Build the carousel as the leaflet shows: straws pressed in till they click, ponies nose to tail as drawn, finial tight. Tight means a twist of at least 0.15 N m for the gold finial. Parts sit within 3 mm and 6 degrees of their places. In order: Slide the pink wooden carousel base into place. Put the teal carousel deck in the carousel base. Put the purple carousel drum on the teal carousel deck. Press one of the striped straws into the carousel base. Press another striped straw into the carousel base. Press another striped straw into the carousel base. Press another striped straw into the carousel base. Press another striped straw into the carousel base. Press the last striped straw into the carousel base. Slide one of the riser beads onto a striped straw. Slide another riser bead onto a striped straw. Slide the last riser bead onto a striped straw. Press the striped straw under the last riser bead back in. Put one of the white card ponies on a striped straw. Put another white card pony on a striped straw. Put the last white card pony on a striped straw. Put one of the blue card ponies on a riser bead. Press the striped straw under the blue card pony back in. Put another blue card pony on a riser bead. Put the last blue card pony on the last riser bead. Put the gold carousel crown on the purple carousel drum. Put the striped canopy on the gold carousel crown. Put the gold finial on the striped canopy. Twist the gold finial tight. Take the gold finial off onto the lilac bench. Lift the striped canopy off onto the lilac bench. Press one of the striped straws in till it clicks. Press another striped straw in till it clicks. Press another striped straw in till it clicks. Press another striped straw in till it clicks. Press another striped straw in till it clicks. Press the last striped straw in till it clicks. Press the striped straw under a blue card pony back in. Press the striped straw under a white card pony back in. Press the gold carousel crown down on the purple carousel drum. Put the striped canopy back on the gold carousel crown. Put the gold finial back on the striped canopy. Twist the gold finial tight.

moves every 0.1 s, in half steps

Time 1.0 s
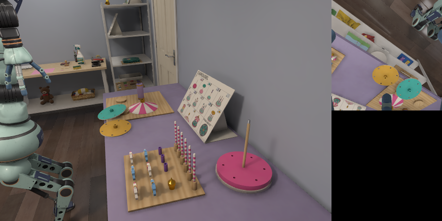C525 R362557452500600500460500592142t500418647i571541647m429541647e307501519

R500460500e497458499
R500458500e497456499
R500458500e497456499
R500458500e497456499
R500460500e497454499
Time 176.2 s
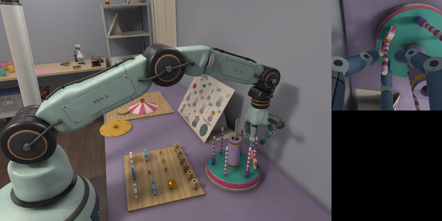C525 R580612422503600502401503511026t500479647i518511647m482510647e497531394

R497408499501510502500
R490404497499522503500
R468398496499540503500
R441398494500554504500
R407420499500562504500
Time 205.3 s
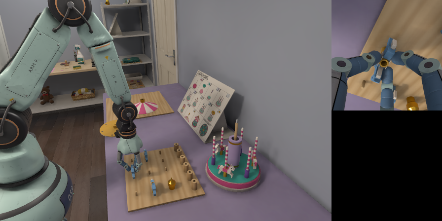C525 R461637420500600500597500522017t500482647i513508647m486509647e437491408

R511462500500502500500
R536466505500504500500
R563468507500506500500
R590464509500510500500
R607458513500514500500
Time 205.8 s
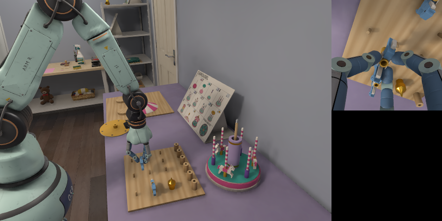C525 R474627421500600500598500518017t500482647i513508647m486509647e435488405

R613454512500514500500
R617450513499514498500
R613448512499516498500
R612446510501516497500
R611444509502514499500
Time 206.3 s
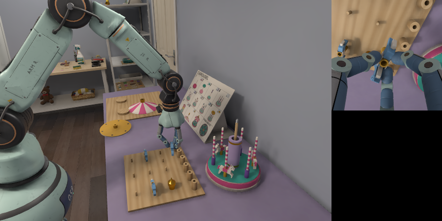C525 R504613425500600500600500504017t500482647i513508647m486508647e442494404

R613442508500514500500
R611442507499514498500
R610442505499514498500
R600450502500512500500
R586462499500508500500
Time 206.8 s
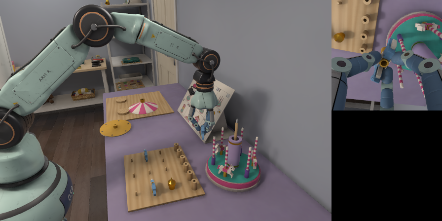C525 R534598426499600500600501491017t500482647i513508647m486508647e455507405

R562478498499504498500
R539490499499504498500
R518496501501502497500
hold
hold
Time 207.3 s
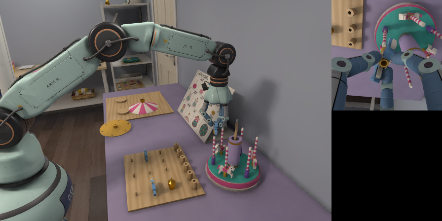C525 R543595426500600500599500488017t500482647i513508647m486508647e461515405

R500502500503500501500
R501506502
R500510500504500500500
R500514500
R500518500503500501500
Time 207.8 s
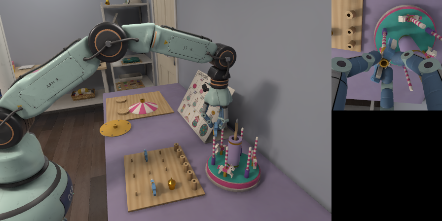C525 R543597426500600503599501488017t500482647i513508647m486508647e461516404

R500522500
R500526500
R500530500
R500532500
R500532500
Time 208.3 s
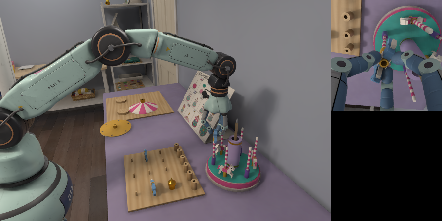C525 R543604426499600503599502488017t500482647i513508647m486508647e463518404

R500534500
R500538500
R500544500
R500548500
R500548500
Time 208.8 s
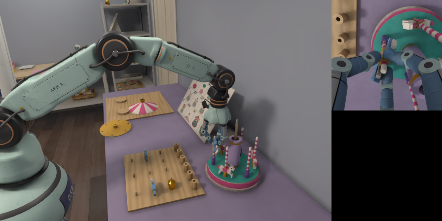C525 R543614426499600503599502488017t500482647i513508647m486508647e465522405

R500542500
R500530500
R498522501
R500512500
hold
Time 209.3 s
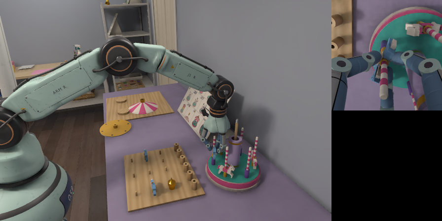C525 R543623426499600503599502488017t500482647i513508647m486508647e466526405

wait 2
Rt500501500i499499500m500499500
Rt500501500i499500500m501500500
Rt500498500i502501500m498501500
Rt500496500i504502500m496502500
Rt500496500m496502500
Ri504502500
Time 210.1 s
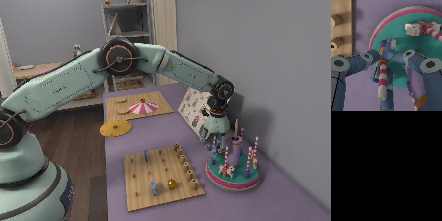C525 R543623426499600503599501488023t500479647i516510647m484510647e466526405

Rt500500499
hold
R500494500
R500484500
R500466500
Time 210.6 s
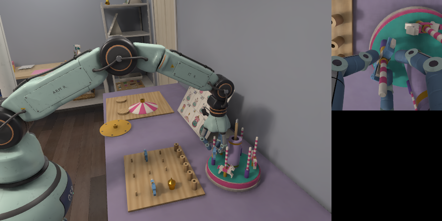C525 R543621426499600503599501488026t500479647i518511647m482511647e466525405

R500446500
R500434500
R500430500
R497442499498500501500
R494460500493500499500
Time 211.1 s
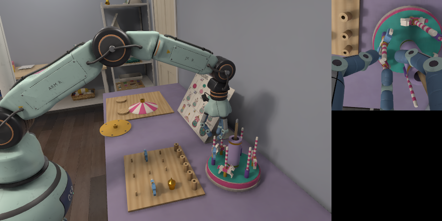C525 R543605426499600503599501488026t500479647i518511647m482511647e463518405

R494480502
hold
R500500500
hold
hold
R498500501t500505500i495496500m505497500
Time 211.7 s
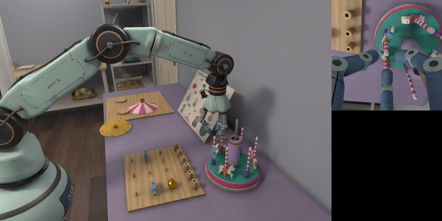C525 R542603426500600500599500488026t500479647i518511647m482511647e461517405

hold
Rt500505500i495496500m505497500
Rt500505500i494497499m505497499
Rt500505500i494497499m505497499
Rt500505500m505497500
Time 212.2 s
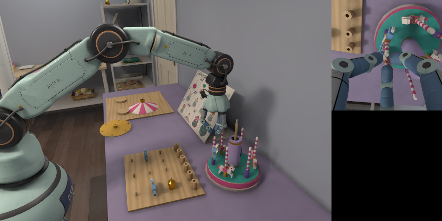C525 R542603426500600500599500488010t500486647i511506647m489507646e461516405

Rt500505500i496497500m504497500
Rt500505500i496498500m504497500
R500502500t500505500i496498500m504497500
R500506500t500505500i496498500m504497500
R500512500t500504498i494497497m506497497
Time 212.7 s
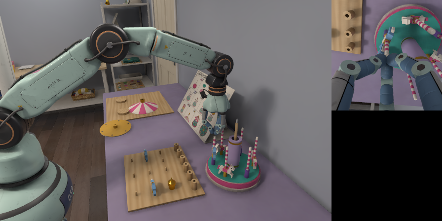C525 R542603426500600500599500488000t500492647i507504648m493504648e461517405

R500514500t500505497i493496496m506496496
R500514500t500505497m507496496
R500512500
R500514500
R500514500
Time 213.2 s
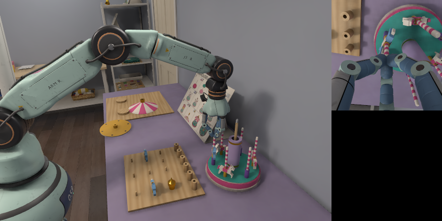C525 R542607426500600500599500488000t500493647i506504647m494503647e462518405

R500514500t500507497i491495495m508495495
R500518500
R500520500
R500522500m508496496
R500524500
hold
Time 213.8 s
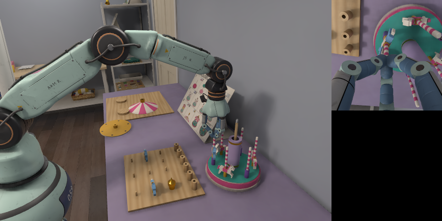C525 R542607426501600501599499488000t500494647i505503646m495503646e462518405

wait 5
R500526500
hold
R500524500
hold
hold
R503498501t500503499i496498498m504498498
R502492499t500499500i500500501m500499500
R500480500498498501500t500496500i504502500m496502500
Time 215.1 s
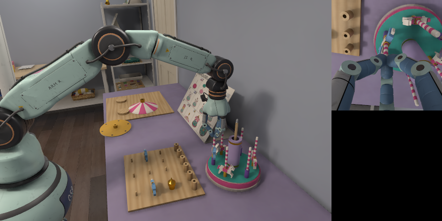C525 R542606426500600500599500488000t500492647i506504647m494504647e462518405

R493466499500496500500t500487500i512507500m488507500
R473474498500488500500t500488499
R448494495500478500500
R420508496500462500500
R396514495500448500500i502501500
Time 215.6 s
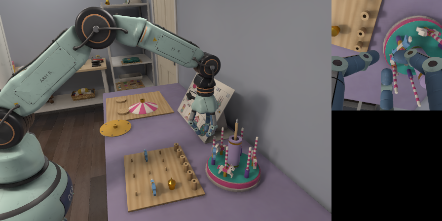C525 R529603425500600500599500511025t500479646i517510647m482510647e454506404

R379516493500436500500
R371516490499428503500
R367516492499424503500
R365514492499422503500
R365512492499422503500
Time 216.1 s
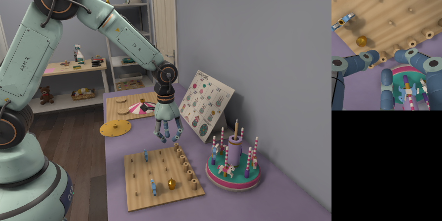C525 R498607423501600500575499566026t500479646i518511647m482510647e434488402

R363510493499424503500
R367510492499430503500
R371508492500434504500
R387508492502446504500
R406508491501460502500
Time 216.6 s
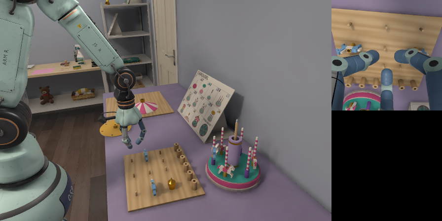C525 R463609421501600500522500598026t500479646i518511647m482510647e415477399

R433508495499474503500
R460504497499484503500
R484502498
R496502500
R500502500500500500500
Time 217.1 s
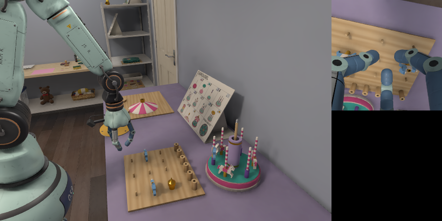C525 R453610420500600500508500600026t500479646i518511647m482510647e410475397

hold
hold
hold
B505504500
B513512499
B522520498
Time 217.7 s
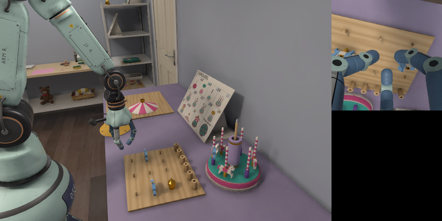C525 R455610423500600500508500600026t500479646i518511647m482510647e412475400

B529527498
B532530498
B533531498
B532529498
B528525499
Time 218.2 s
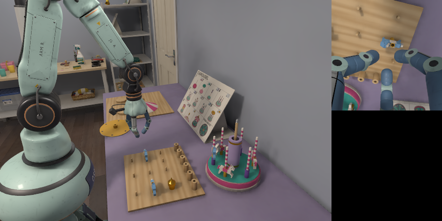C525 R468610444500600500509500600026t500479646i518511647m482510647e424475419

B520518499
B511510499
hold
hold
hold
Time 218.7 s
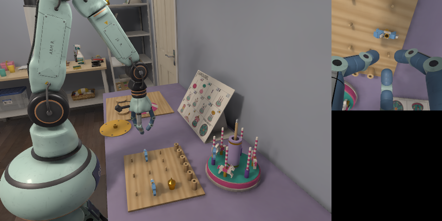C525 R471610448500600500509500600026t500479646i518511647m482510647e428475426

hold
hold
hold
hold
R500506500500510500500
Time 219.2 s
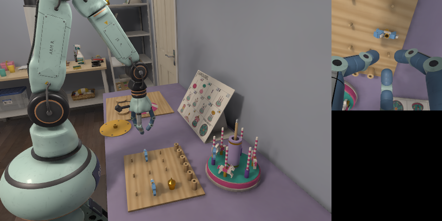C525 R471610448500600500509500600026t500479646i518511647m482510647e428475426

R500512500500522500500
R500522500500540500500
R499530498500558500500
R502534499500570500500
R502534499500576500500
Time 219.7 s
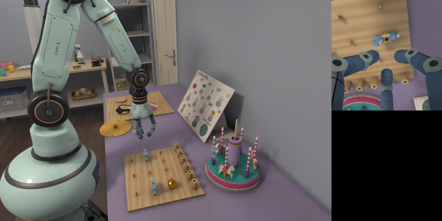C525 R471617448500600500555500583026t500479646i518511647m482510647e434478429

R502534499500578500500
R499534498499578498500
R499534498499576498500
R502532499502566499500
R502524499502548499500
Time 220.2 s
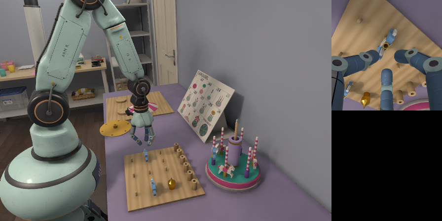C525 R471626448500600500594500535026t500479646i518511647m482510647e442482432

R500516500500530500500
R498508501
R500504500500504500500
hold
hold
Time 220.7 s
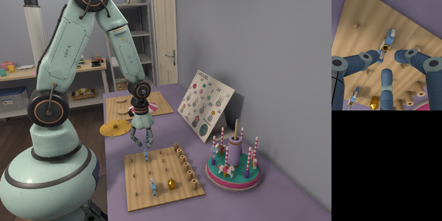C525 R471628448500600500598500522026t500479646i518511647m482510647e445484433

R500508500
R500522500500498500500
R503538501
R503548501
R500544500
